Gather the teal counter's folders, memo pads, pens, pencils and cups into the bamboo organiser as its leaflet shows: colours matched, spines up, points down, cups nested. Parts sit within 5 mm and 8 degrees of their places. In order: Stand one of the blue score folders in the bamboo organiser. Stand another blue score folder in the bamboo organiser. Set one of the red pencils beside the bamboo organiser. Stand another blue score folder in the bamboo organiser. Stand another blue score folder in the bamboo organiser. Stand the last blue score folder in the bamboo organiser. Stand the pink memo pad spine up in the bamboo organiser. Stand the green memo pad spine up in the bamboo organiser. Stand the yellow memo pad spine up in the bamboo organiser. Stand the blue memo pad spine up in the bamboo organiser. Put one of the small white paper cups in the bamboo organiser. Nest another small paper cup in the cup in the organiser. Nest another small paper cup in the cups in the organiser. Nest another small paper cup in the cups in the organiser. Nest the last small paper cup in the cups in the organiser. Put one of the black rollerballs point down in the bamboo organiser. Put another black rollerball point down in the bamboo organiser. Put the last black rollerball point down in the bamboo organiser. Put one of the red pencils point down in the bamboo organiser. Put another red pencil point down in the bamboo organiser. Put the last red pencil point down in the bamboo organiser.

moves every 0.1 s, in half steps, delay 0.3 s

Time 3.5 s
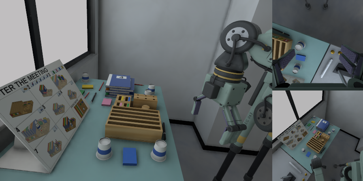C524 R562565344500600500531500405120e629528288

hold
B500499499
B502496498
B503492496
B505488495
B506484492
B508480490
B509477489
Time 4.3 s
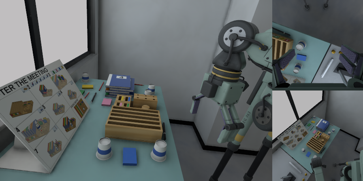C524 R561565345500600500531500405120e628528290

B511473487
B512470486
B513467484
B514465483
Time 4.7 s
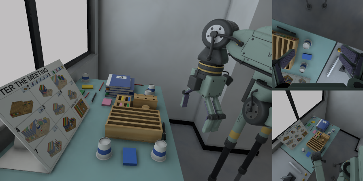C524 R554565356500600500528500404120e620528298

B515462481
B516460480
B516457479
B517455478
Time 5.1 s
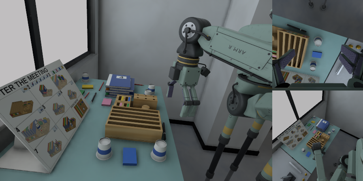C524 R544565373500600500524500403120e606528313

B518454478
B518455478
B517455478
B517454477
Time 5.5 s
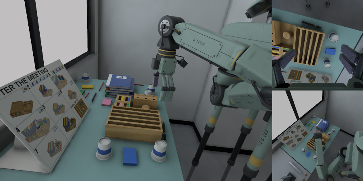C524 R531565397500600500518500402120e590528333

B518454478
B518454478
B517455479
B517456479
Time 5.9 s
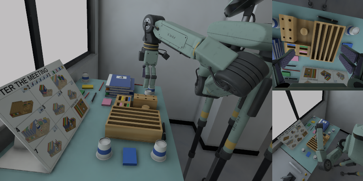C524 R519565424500600500511500401120e574528355

B516459479
B516460480
B514463482
B513466484
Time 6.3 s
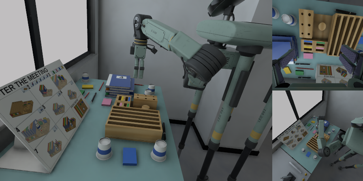C524 R510565450500600500505500400120e560527379

B512469485
B511472486
B510476488
B509479489
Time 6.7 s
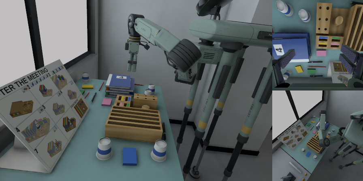C524 R503565473500600500500500400120e549527399

B507482491
B506486493
B504490496
B502494497
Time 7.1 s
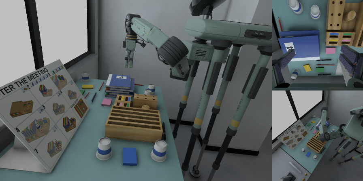C524 R498565489500600500496500400120e542527413

hold
hold
hold
hold
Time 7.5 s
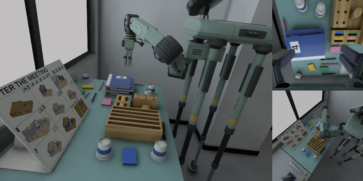C524 R497566496500600500494500400120e539527419

hold
R502490504507496504500
R505476510517492511500
R510460518527488517500
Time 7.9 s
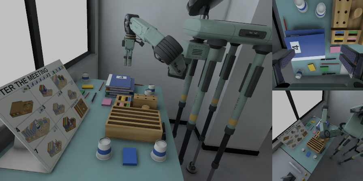C524 R497565496500600500494500400120e539528419

R514446526536486521500
R518434531546484520500
R521426530551484516495e543546466
R522422528556486512500e539552468
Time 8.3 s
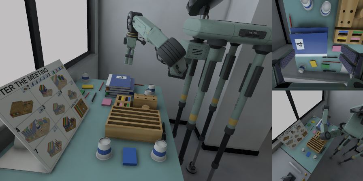C524 R498561498493599511499510401120e543530417

R522420528557490508500e527558472
R525420528560494503500e517564478
R526418526559496500500e510566480
R527418524559498497500e503566485
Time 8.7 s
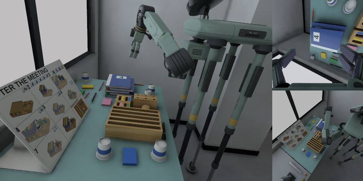C524 R502546504477588542507545411115e552539410

R528416523560502496500e497564491
R528414520561506494500e491570492
R530412517561510494500e485566497
R532410513559514493500e472564503
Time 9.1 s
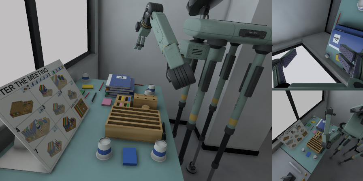C524 R508528510473563573509577437115e555551406

R533410512558516492500e463558510
R532410509555520492500e453556515
R533410504554526494500e440552523
R533408500550534496500e420542536
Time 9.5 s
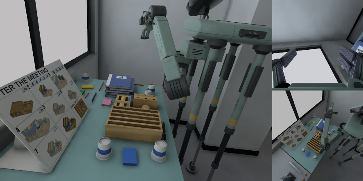C524 R514510513480527594510596475115e552564405

R534408496546542499500e402538549
R531414492539548502500
R529424488533550504500
R529432485530552505500
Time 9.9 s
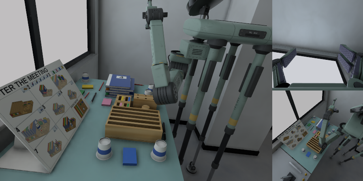C524 R521491514498491600514599509115e540573409

R525438483529554507500
R522446481528556508500
R519454481526554507500
R517458480526554507500e421500620
